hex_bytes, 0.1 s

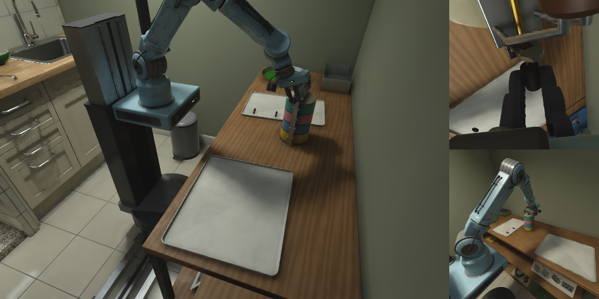R 244 431 853, 37 90 -21, 79 -43 -44, 14. Camera 659, 0 61 79, 100 0 0

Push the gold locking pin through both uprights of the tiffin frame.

8008087F88F47FB7FAFFF
